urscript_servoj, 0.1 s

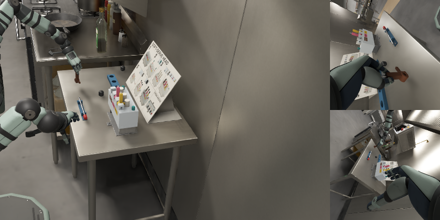R joints 125 102 95 111 84 -43 -137, 344 -381 1133, 33 16 -93, 31 91 26, 81, tips 13 -10 103, 18 89 104, 3 90 105, -11 90 102. L joints 139 57 1 94 0 -33 -123, 497 384 943, 30 8 -95, -28 96 0, 3, tips 12 -26 104, 13 -48 106, 5 -37 55, -8 -34 50. Torso joints 765. Base. Camera 212 -1439 1954, 35 75 -56, 93 -36 10
servoj([2.1903, 1.7762, 1.6604, 1.9299, 1.4729, -0.7578, -2.3985]) # right
rq_move(0) # right
set_thumb([0.013, -0.010, 0.103]) # right
set_index([0.018, 0.089, 0.104]) # right
set_middle([0.003, 0.090, 0.105]) # right
set_ring([-0.011, 0.090, 0.102]) # right
servoj([2.4342, 1.0011, 0.0226, 1.6371, 0.0041, -0.5760, -2.1479]) # left
rq_move(244) # left
set_thumb([0.012, -0.026, 0.104]) # left
set_index([0.013, -0.048, 0.106]) # left
set_middle([0.005, -0.037, 0.055]) # left
set_ring([-0.008, -0.034, 0.050]) # left
set_torso([0.765])
set_base([0.000, 0.000, 0.0000])

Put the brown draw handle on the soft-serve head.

servoj([2.1895, 1.7752, 1.6591, 1.9286, 1.4718, -0.7574, -2.3987]) # right
servoj([2.4831, 0.9503, 0.1126, 1.8088, 0.0998, -0.3351, -1.8963]) # left
rq_move(255) # left
set_thumb([0.014, -0.038, 0.100]) # left
set_index([0.016, -0.035, 0.101]) # left
set_middle([0.005, -0.038, 0.053]) # left
set_ring([-0.008, -0.035, 0.048]) # left
